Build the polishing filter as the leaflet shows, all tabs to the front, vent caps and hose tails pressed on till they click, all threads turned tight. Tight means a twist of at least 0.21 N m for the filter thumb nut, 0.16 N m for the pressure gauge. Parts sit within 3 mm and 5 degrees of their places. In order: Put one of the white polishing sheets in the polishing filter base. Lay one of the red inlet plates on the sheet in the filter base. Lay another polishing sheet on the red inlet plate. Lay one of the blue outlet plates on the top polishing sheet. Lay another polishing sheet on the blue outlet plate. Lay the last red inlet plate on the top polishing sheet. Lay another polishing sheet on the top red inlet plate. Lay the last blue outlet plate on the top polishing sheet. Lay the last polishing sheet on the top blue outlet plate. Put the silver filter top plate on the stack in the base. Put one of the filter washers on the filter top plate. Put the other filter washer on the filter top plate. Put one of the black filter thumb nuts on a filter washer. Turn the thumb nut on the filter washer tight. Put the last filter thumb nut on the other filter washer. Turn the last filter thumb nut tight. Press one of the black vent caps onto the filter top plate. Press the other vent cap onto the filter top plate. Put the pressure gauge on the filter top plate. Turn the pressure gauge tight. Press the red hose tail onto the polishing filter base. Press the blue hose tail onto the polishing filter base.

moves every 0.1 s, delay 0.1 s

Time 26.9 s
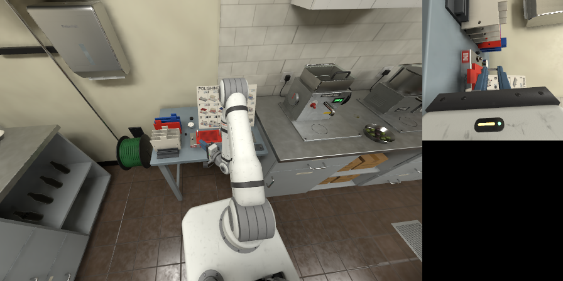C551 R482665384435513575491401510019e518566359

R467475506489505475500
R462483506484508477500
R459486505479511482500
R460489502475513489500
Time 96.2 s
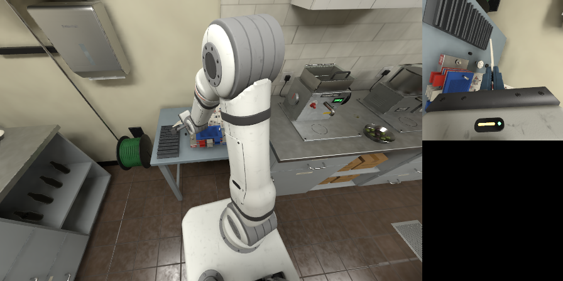C551 R464635393456557570456419539003e511523308

R549527500517493515500
R546527501514496520500
R541527502512498523500
R534528503511498523500
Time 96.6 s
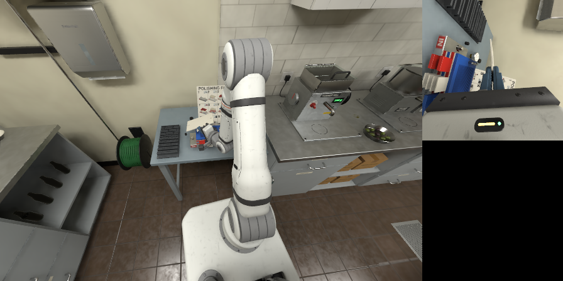C551 R484646392440528575471405513003e520538336

R528527503510499521500
R517524502506500513500
R507518501503500506500
R501510500
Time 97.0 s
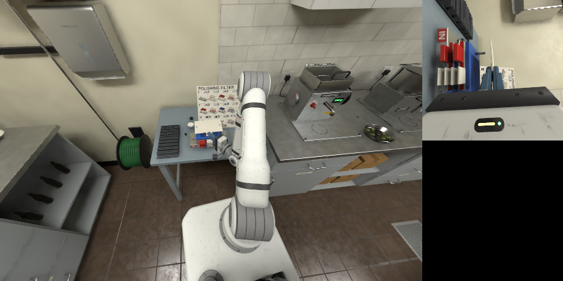C551 R495658392434501575499400500003e535565358

hold
hold
hold
R500502500
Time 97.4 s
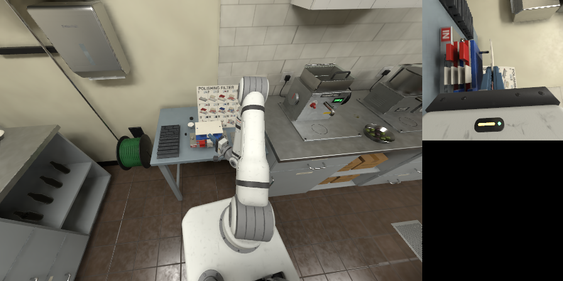C551 R496660392434499575500400499003e536569361

R500505500
R500506501
R500505500
R500504500
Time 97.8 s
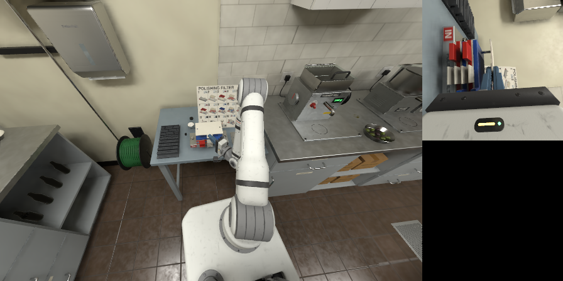C551 R496662393434499575500400499003e536571362

R500504500
hold
hold
hold
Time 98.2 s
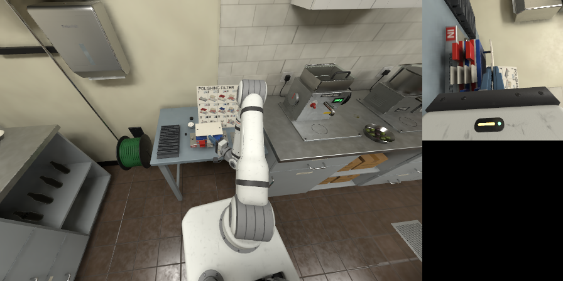C551 R496664393434499575500400499003e536572362

R500506499498500500500
R500512500496500499500
R500512500
R500509500
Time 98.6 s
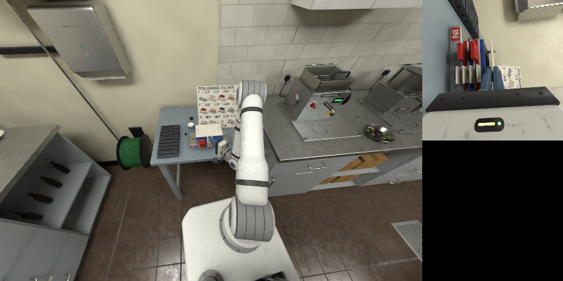C551 R496667393434502575499400503003e536574363

hold
hold
hold
R500500499500500500510
hold
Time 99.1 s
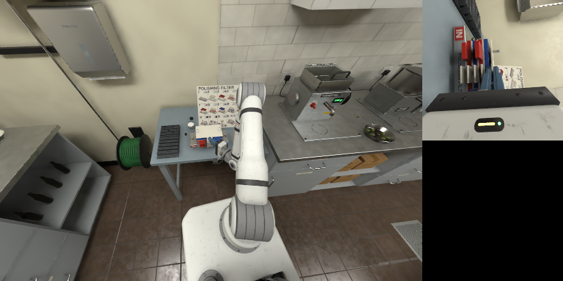C551 R496668393434503575499400503003e536576364

hold
hold
hold
hold
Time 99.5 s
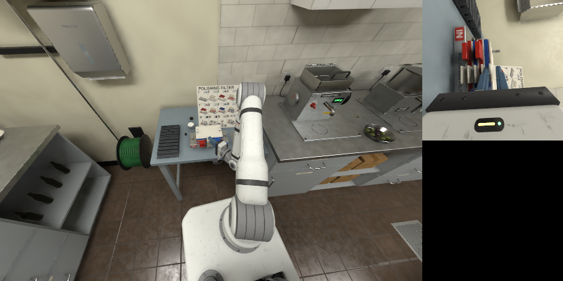C551 R496668392434503575499400503013e536576364

R502498484
R504494471499500500527
R507478482497502498500
R511463504494504495500
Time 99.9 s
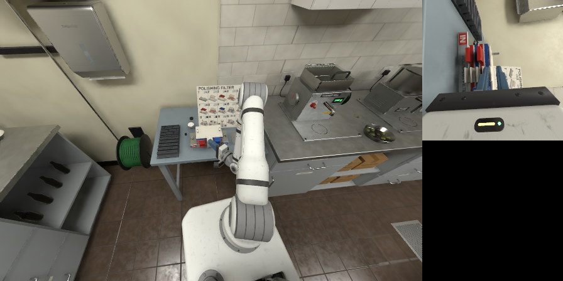C551 R497667385435504576499400504019e537576364

R521464519487508489500
R533474523480513485500
R541484524476518486500
R543491523475521489500
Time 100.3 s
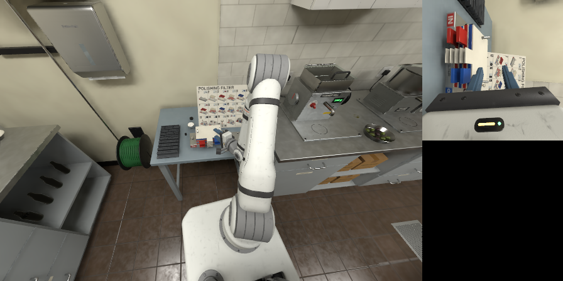C551 R510653395453535581484406532040e536540338

R542498523475523492500
R540502521475525495500
R537506518475526499500
R534510517476527501500
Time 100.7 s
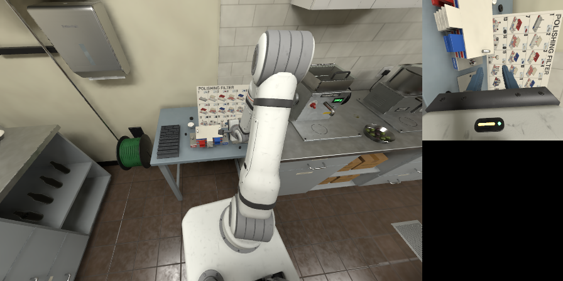C551 R527653403483566573496425567040e533529324

R533513516477527502500
R531516514478527504500
R530518513478527505500
R528520512478527506500
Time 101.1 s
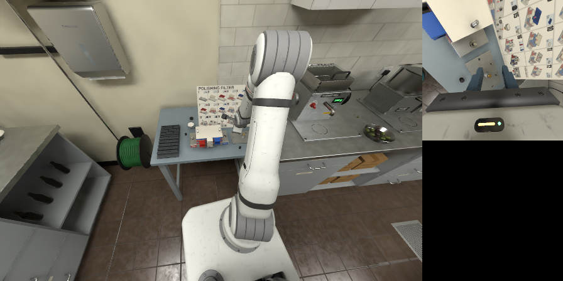C551 R540659409504587550530451582040e533532328

R527522511478527507500
R527523511479527508500
R524525510480527508500
R522527509481526508500
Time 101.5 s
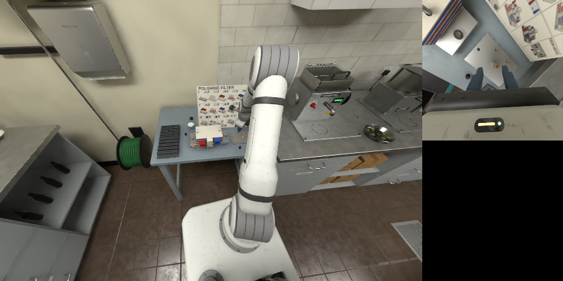C551 R551669414506598518566482573040e538543341

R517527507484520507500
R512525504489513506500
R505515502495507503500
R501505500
